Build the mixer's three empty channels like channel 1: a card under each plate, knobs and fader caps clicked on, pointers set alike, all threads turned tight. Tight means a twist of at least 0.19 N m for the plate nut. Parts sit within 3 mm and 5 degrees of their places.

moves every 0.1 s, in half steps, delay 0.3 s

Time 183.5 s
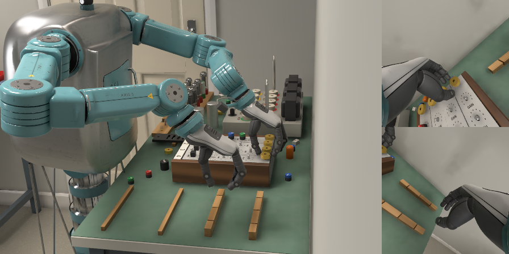C521 R508630499500600500597500477030t515524624i524569626m506569625e420572469 L541642565500600500402500522026t514474624i524432625m506432625e507590643

L492498497
L478498490
L475498476
L480500463
L489500457
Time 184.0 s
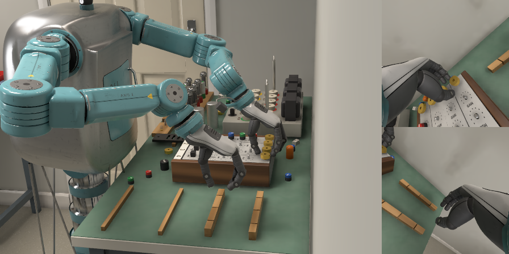C521 R508630499500600500597500477030t515524624i524569626m506569625e420572469 L540642564500600500402500522027t515474624i524432625m506432625e507590643

L503500460i499506499m500501500
L515502474
L527502497i500501500m500503499
L528500521i500499500m500501500
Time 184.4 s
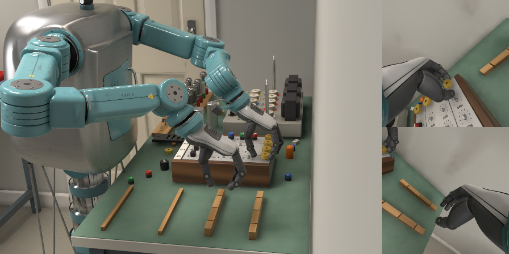C521 R508630499500600500597501477030t515524624i524569626m506569625e420572469 L538642559500600500402500521030t515475624i524431625m506429626e505590637

L522500536
L507500543t498498500
L496500543e513500542
L484502524t496493499e509498527
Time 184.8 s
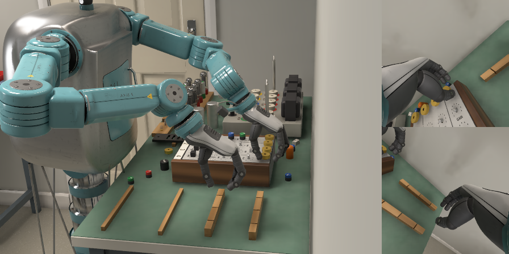C521 R508630499500600500597500477030t515524624i524569626m506569625e420572469 L541642557499600500402500522028t517476624i524433625m506432625e505590635

L472502501t499498500
L470500480
L478500464t501501500
L490500456i500505500
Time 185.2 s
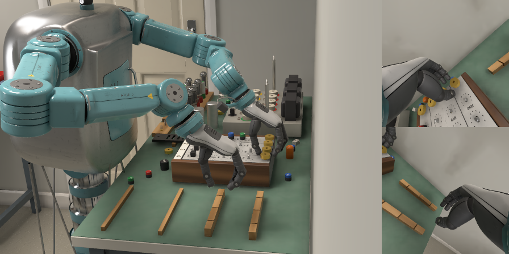C521 R508630499500600500597500477030t515524624i524569626m506569625e420572469 L541642564500600500402500522027t515474624i524432625m506433625e507590643

L503500460i500507500
L515500474i500503500
L527500497i500500499
L527500519i500499500
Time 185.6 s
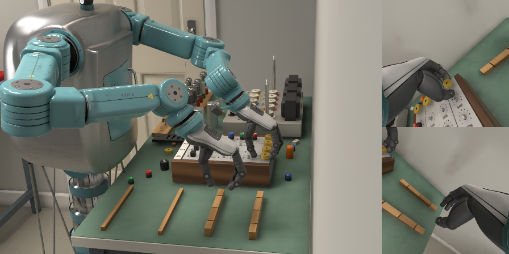C521 R508630499500600500597500477030t515524624i524569626m506569625e420573469 L538642559500600500402500521029t515474624i524430626m506429626e505590637

L519500535i500499500
L509502542
L496502543t495496500
L482500525t495494499e509498527
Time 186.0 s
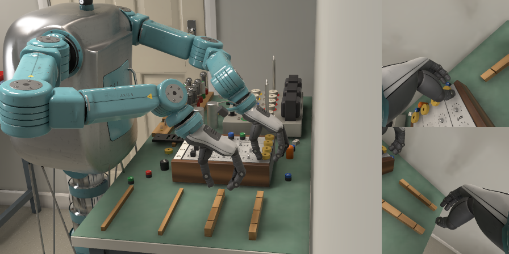C521 R508630499500600500597500477030t515524624i524569626m506569625e420573469 L541642557499600500402500522028t517476625i524433625m506432625e505590635

L472500501t499497500
L472500479t500499500
L478502464t501500500
L489502457t501501500i500505499
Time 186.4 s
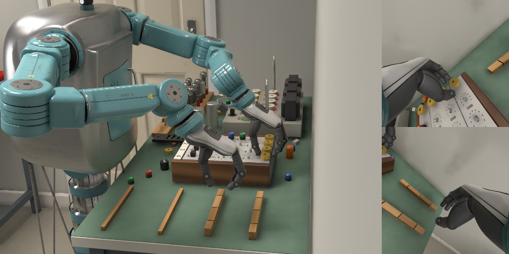C521 R508630499500600500597500477030t515524624i524569626m506569625e420573469 L541642564500600500402500522027t515475625i524432625m506432625e507590643

L503500460i500507499
L514500472
L526500496i500501500
L527500519i500499500
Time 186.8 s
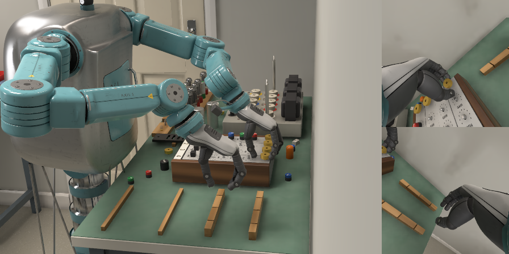C521 R508630499500600500597501477030t515524624i524569626m506569625e420573469 L538642559500600500402500521029t515474624i524430626m506429626e505590637

L522500536
L509502542
L496502543t495496499
L482500525t495493499e507498527
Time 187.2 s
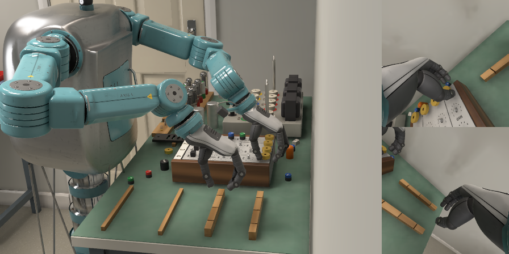C521 R508630499500600500597500477030t515524624i524569626m506569625e420573469 L541642557499600500402500522028t517475625i524433625m506432625e505590635

L470500502t498497499
L472500479t500499500
L478502464t501501500
L490502456
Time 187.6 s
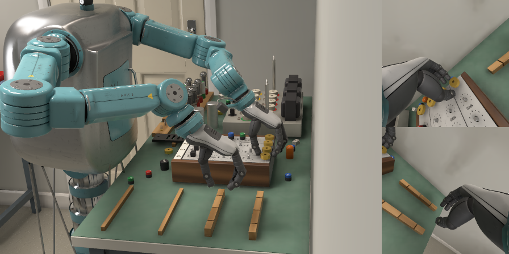C521 R508630499500600500597500477030t515524624i524569626m506569625e420573469 L541643564500600500402500522027t515475624i524433625m506432625e507590643

L503502460i500507499
L514500472i500503500
L526500496i500501500
L527500519i500499500
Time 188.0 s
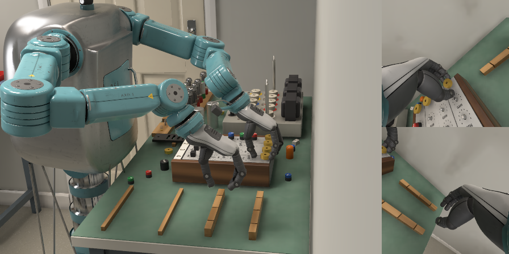C521 R508630499500600500597501477030t515524624i524569626m506569625e420572469 L538643559500600500402500521029t515474624i524431626m506429626e505590637

L520500537
L507500543
L496502543t495496499e513500542
L490502528t496494499
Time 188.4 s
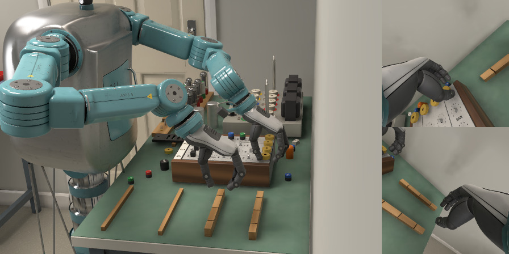C521 R508630499500600500597500477030t515524624i524569626m506569625e420572469 L541643556500600500402500522028t517476624i524433625m506432625e504590635

L491500510t499498500
hold
L500500500
Lt501500500
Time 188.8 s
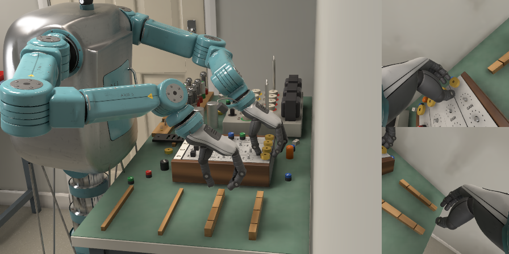C521 R508630499500600500597500477030t515524624i524569626m506569625e420572469 L541643564500600500402500522027t514475624i524432625m506432625e507590643

L494500496
L480498489
L476500478
L481500465
L489500457
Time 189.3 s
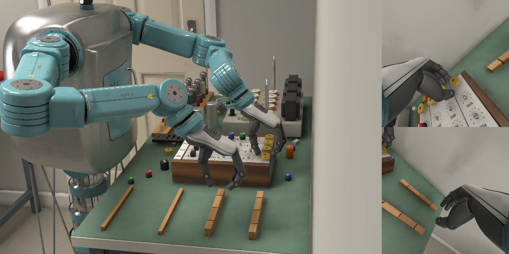C521 R508630499500600500597500477030t515524624i524569626m506569625e420572469 L540643564500600500402500522026t515474624i524432625m506432625e507590643

L504500462i499506499
L515500474
L527500497i500501500
L527500519i500499500
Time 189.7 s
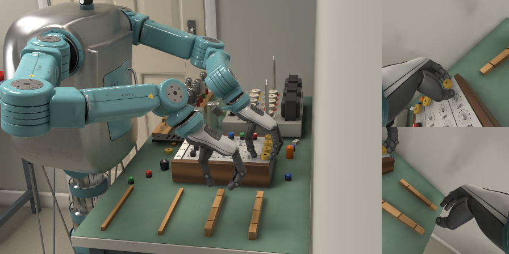C521 R508630499500600500597500477030t515524624i524569626m506569625e420572469 L538642559500600500402500521029t515474624i524431625m506429626e505590637

L522500536
L510500544e516498543
L496502543t494496499
L484500524t495494499
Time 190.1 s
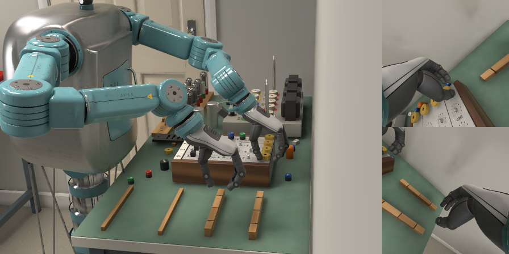C521 R508630499500600500597500477030t515524624i524569626m506569625e420572469 L541642557499600500402500522028t517475625i524433625m506432625e504590635

L472500501t499498500
L473500481
L479502465
L489502457i500504500
